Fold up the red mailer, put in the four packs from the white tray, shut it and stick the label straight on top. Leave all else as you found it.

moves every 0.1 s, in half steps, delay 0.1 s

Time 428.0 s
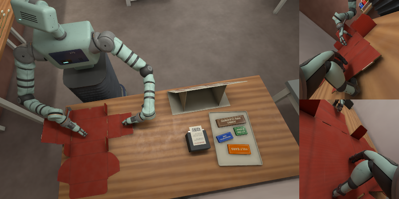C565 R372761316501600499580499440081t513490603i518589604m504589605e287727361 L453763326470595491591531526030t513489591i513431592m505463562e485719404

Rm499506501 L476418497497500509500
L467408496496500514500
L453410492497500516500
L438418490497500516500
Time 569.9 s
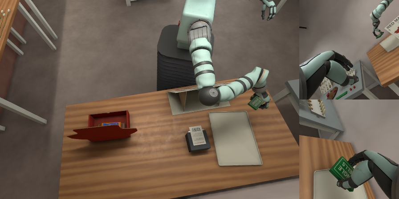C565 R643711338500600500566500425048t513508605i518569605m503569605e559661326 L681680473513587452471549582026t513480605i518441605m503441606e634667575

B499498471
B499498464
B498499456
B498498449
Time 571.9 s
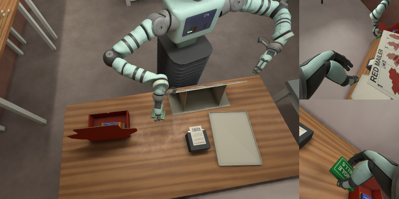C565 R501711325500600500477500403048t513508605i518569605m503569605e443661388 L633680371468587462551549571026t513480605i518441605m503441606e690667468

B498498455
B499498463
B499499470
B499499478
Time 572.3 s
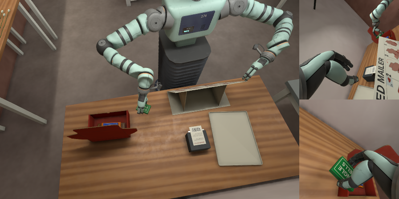C565 R481711335500600500463500407048t513508605i518569605m503569605e432661405 L618680361463587467560549563026t513480605i518441605m503441606e688667449

B500499487
hold
B500497499
B499490500
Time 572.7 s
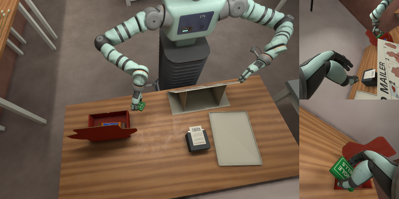C565 R475711339500600500459500409048t513508605i518569605m503569605e430661411 L613680359462587469563549560026t513480605i518441605m503441606e687667443

B499482500
B499475499
B499468498
B498461498
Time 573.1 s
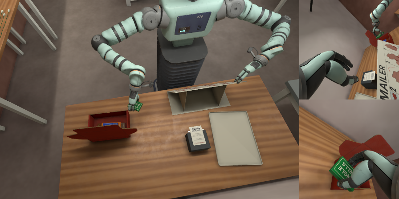C565 R469710338500600500458500409048t513508605i518569605m503569605e422661411 L607680358461587469563550560026t513480605i518441605m503441606e680667442

B498456499
B498451499
B498445498
B497441497
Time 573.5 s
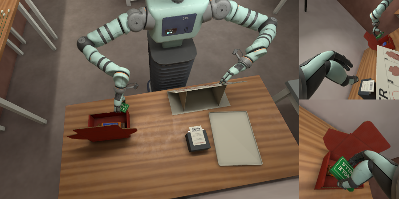C565 R448710336500600500458500409048t513508605i518569605m503569605e403661409 L586680355461587469564549559026t513480605i518441605m503441606e660667439

B497438497
B497435497
B497432497
B497431497
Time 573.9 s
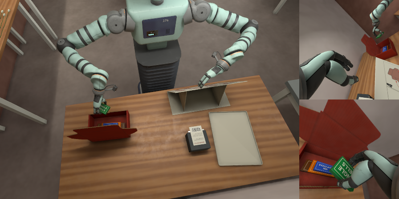C565 R419711334500600500457500410048t513508605i518569605m503569605e374661408 L557680352461587469564549559026t513480605i518441605m503441606e633667436

B497431498
B497432498
B497432497
B497434497
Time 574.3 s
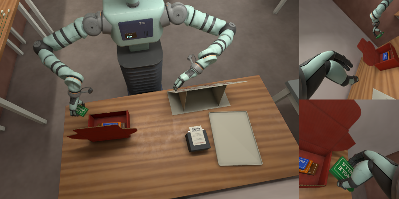C565 R386711332500600500457500410048t513508605i518569605m503569605e343661406 L525680349461587470565549558026t513480605i518441605m503441606e601667432

B497437497
B498440498
B498444498
B498449498
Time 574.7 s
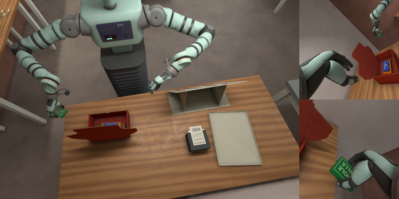C565 R356711330500600500456500410048t513508605i518569605m503569605e314661404 L495680346461587470565549558026t513480605i518441605m503441606e572667428

B498454498
B498460498
B498466499
B499473499
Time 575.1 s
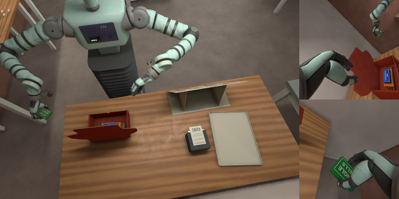C565 R335711329500600500455501411048t513508605i518569605m503569605e293661403 L473680344461587470566549557026t513480605i518441605m503441606e551667426

B499480499
B499487499
hold
hold
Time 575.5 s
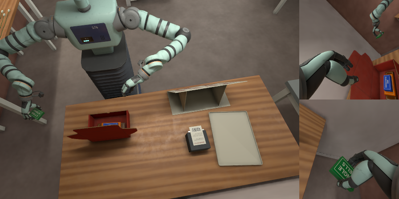C565 R325711329500600500455501411048t513508605i518569605m503569605e283661403 L463680343461587470566549557026t513480605i518441605m503441606e542667425

hold
hold
hold
hold
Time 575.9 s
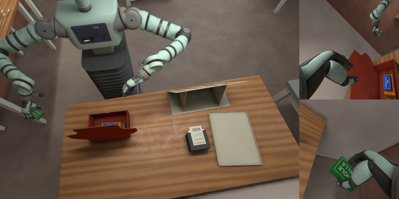C565 R326710329500600500455500411048t513508605i518569605m503569605e283661403 L464680343460587470566549557026t513480605i518441605m503441606e542667425

R496502501 L496500501
R501514502e501512496 L501514502e501510497
R503530501e498526494 L503532501e505522496
R503542501e498536492 L503544501e505536494
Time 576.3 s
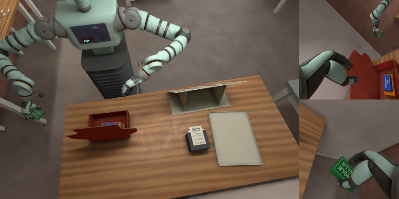C565 R325712329500600500455500411048t513508605i518569605m503569605e283662403 L464682343461587470566549557026t513480605i518441605m503441606e542667425

R500544500e498536492 L502546499e505538496
R499542503500500500500e498534494 L501544502e505536496
R499534504e498526494 L499532504500500500500e507530496
R499516504e498514494 L497516505e505518496
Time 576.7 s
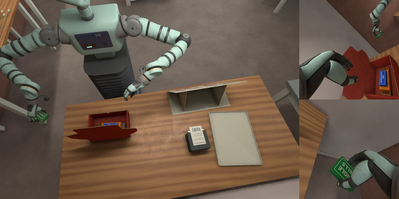C565 R325723329500600501455501411048t513508605i518569605m503569605e282670402 L464693343461587471566549557026t513480605i518441605m503441606e543676424

Re499502496 L500502506e501504496
R501494502
L501496504
hold
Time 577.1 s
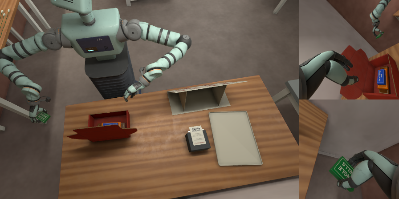C565 R325725329500600500455500411048t513508605i518569605m503569605e282671401 L464695343461587470566549557026t513480605i518441605m503441606e544677424

hold
R521498502500496500500
R546498500500492500500
R577500499500488500500
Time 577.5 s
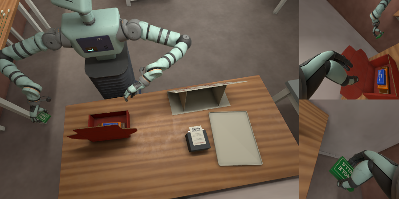C565 R327726329500600501456501410048t513508605i518569605m503569605e282672400 L464695343461587471566549557026t513480605i518441605m503441606e544677424

R604500497500484500500
R616500497498482501500
R619500498499480498500
R619498498499480498500
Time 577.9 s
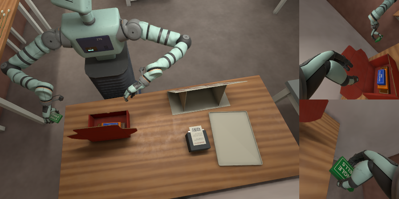C565 R348726328500600500466500406048t513508605i518569605m503569605e291684388 L464695343461587471566549557026t513480605i518441605m503441606e544677424

R617498499500480500500 L499498503
R616500497500480500500
R618500496499482498500
R617500499499482498500
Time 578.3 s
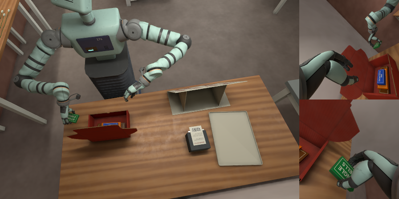C565 R374727326499600501481500402048t513508605i518569605m503569605e308693373 L464695343461587471566549557026t513480605i518441605m503441606e544677424

R617500499499480498500
R616504497499482498500
R616510495499484498500
R611520492499486498500
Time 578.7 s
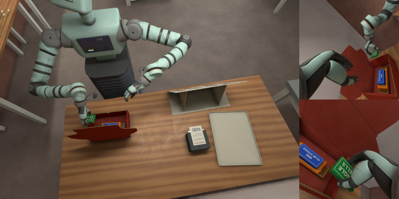C565 R401728325499600501495500400048t513508605i518569605m503569605e329697362 L464695343460587471566549557026t513480605i518441605m503441606e544677424

R602534491499488498500
R575562491499492498500
R546584494499496496500 L497498503t500502500i500498500m500498500
R518574496499498496500 L496506501504494499500
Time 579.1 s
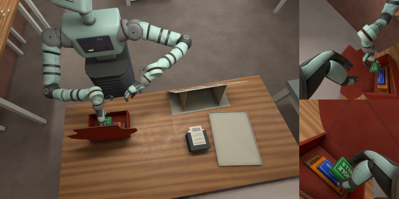C565 R423737323499600501504501400048t513508605i518569605m503569605e349700360 L464695343460587471566549557026t513480605i518441605m503441606e544677424

R499552498 L496516501508486498500i500498500
R494534500 L496532501516474497500
R496520501t500509499i500495500m500497500 L496546501522466497500
R496508501t500503500i500498500m500499500 L496552499524460497500
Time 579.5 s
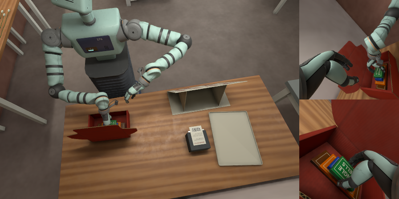C565 R426749322500600500505500400048t513508605i518569605m503569605e351705363 L464700343465590473559544568030t512482605i518439605m503440606e544676423

Rt500499500i500501500m500501500 L497556499524458497500
R496502501500500500500t500499500i500501500m500502500 L499554496524458497500
R496498499t500498500i500502500m500502500 L497552497523460495500
R496482501t500498500i500502500m500503500 L497544497520464496500
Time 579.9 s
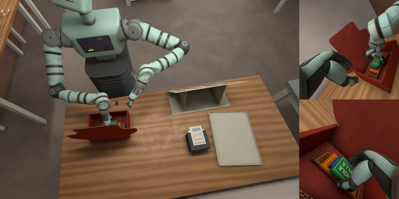C565 R426751322500600500505500400051t513507605i518570605m503570605e351706363 L465713343474595480536528589030t512482605i518439605m503440606e541685419

R496462501t500495500i500507500m500506500e497484490 L497534499516472497500
R491434505496498499500t500495500i500507500m500507500e489476485 L498522501511480496500
R485412511489494499500t500503500i500496500m500496500e479474486 L497512503508488498500
R474404517483492499500t500511500i500488500m500488500e465474488
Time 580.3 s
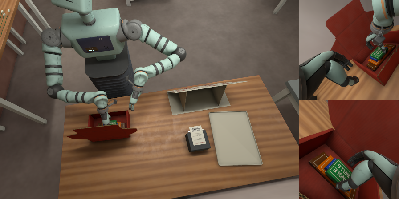C565 R425743322500600499505499400061t513502605i518576605m503576605e350703361 L465722342480597488516515598030t512482605i518439605m503440606e537691414

R467406523478488496500
R465420523476486497500t500511500m500495500 L499498503500500500500
R467438521479488498500t500503500i500495500m500495500
R474458517483492499500t500503500i500496500
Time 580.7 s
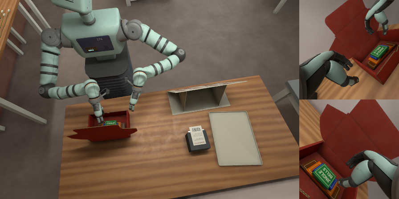C565 R419723326503599483514483402040t513513605i518565605m503565605e341698360 L465722342481598489514514598030t512482605i518439605m503440606e537692413

R482474510489496499500t500500499i500499500m500499500 L498496501
R493488504496498499500t500505499i500497499m500498499
R499496503t500502500i500499500m500499500
Rt500502500i500498500
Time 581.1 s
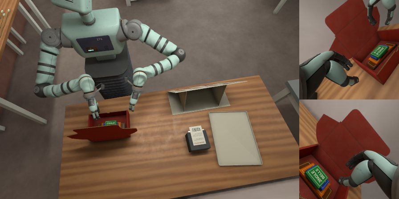C565 R416717328505597474518474405033t513516604i518562605m503562605e336697360 L465722342481598489514514598030t512482605i518439605m503440606e536692413

Rt500505500i500496500m500497500
Rt499500500i500501500m500499500
Rt500499500i500502500m500501500
R497498503m500501500
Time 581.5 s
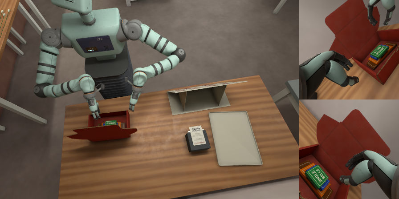C565 R416717328505597475518474405028t513519604i518560605m503560605e336697360 L465722342481598489514514598030t512482605i518439605m503440606e536692413

Rm500501500
R496498501
hold
hold
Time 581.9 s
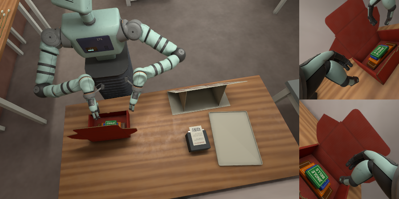C565 R415718328505597475518474405031t513518604i518561605m503561605e336697360 L465722342481598489514514598030t512482605i518439605m503440606e536692413

R499496503
R498486501497500499500 L494500502501500502500
R496470495496502499500 L486502502502498506500
R494446487489502499500e500474487 L473508502503496510500
R493418477484504497500e501460483 L456514501507494517500
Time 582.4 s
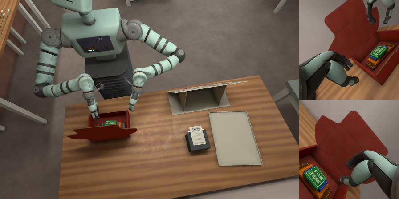C565 R415715327505596473517473405031t513518604i518561605m503561605e336696360 L463723342479597489513514598030t512482605i518439605m503440606e536693413

R491400471482506495500e505456482 L442520502509490522500
R488394470479506498500e505454482 L435524500508488525500
R488394470479506498500e507452481 L434534502508490525500
R491394471478506496500e507450483 L438542503508492525500
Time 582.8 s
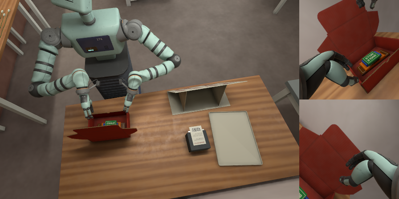C565 R413695320505592460513460409031t513518604i518561605m503561605e336686356 L451728342465593493504509600030t512482605i518439605m503440606e529702409

R499408458480506498500 L453550502506492519500
R513434435485504498500 L467556502504494513500
R523476428491502499500 L480554502502498508500
R526524435 L490548501501500504500
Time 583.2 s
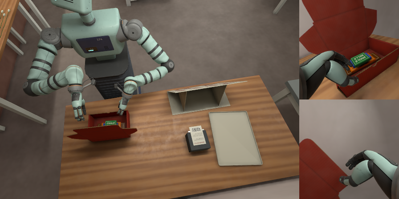C565 R414675309505585448509448415031t513518604i518561605m503561605e339676353 L440739342452587496498503600030t512482605i518439605m503440606e521714411

R520552458497500499500e509514501 L496540501
R509558482e497522505 L499532503
R501548497t500505500i500495500m500494500e494524506 L499522504t500493500i500506500m500507500
R499532504t500511500i500489500m500489500e495516506 L499512503t500488500i500511500m500512500
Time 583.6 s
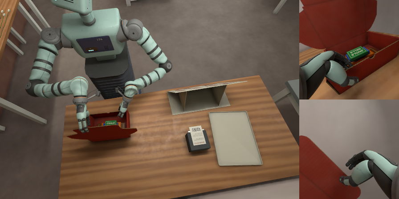C565 R418684299505584446508446416031t513518604i518561605m503561605e342678353 L439749342450587497498502600030t512482605i518439605m503440606e518718414

R499516504t500511500i500489500m500488500e497508503 Lt500494500i500506500m500504500
R499504503t500503499i500498499m500499499 Lt501490497i500506498m500504498
Rt501511497i500493498m500496498 Lt500498500i500503500m500504500
Rt500503500i500496500m500495500 Lt500497500i500504500m500505500
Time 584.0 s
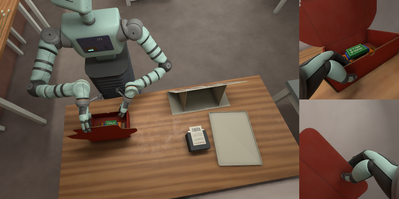C565 R418689299505584446508446416011t513528604i518551605m503551605e341680353 L439751343450587497498503600012t513472604i518448605m503447605e518719415

Rt499501501i500498501m500497501 L499498503m500505500
Rt499494501i500503501m500497501 L499498503t500497500i500505500m500506500
Rm500495500 Lt500496500i500504500m500505500
Lt500496500i500505500m500504500
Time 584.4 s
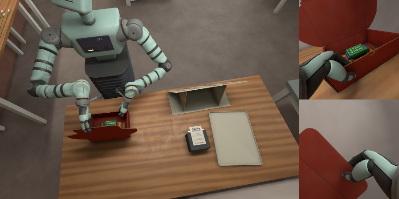C565 R418689299505584446508446416007t513529604i518550605m503548605e341680353 L439751343450587497498503600004t513469604i518452605m503454605e518719415

Rt501506499i500496499m500499499 Lt500498500i500503500m500502499
Rt502518494i499488496m500497497 Lt501489495i499508496m501505497
Rt500499500i500496500m500498500 Lt503478489i498514493m501509495
Rt500498501i500501501m500500501 Lt504471484i498518490m501511494
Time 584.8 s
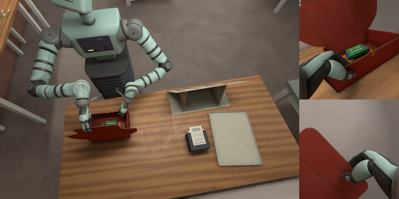C565 R418689299505584446508446416002t513531603i518546604m503545605e341680353 L439751343450587497498503600000t513467605i518455606m503456606e518719415

Rt501509497i500496498m500496498 Lt503473485
Rt502523491i499488494m501494496
Rt503528486i499485492m501491494
hold
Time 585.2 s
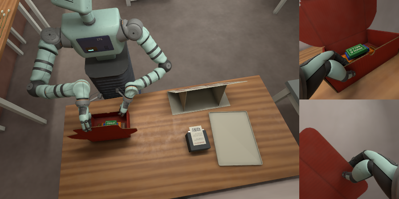C565 R418689299505584446508446416000t513532603i517545604m503544605e341680353 L439751343450587496498503600000t513466604i518456605m503457605e518719415

R498498507491500499500i499486493m500490494
R497504518476500497500t503524488m500489494
R495508525468500498500
R496510526465500496500
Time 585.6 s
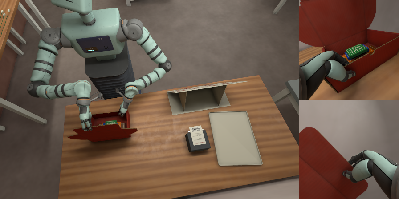C565 R418689300506580440508439421000t513533603i520544604m501544605e340682354 L439751343450587496498503600000t513466604i518456605m503457605e518719415

R495524523456500495500e487534512
R496542520444500495500e490540516
R498544515451500497500
R499530504477498499500m503489494
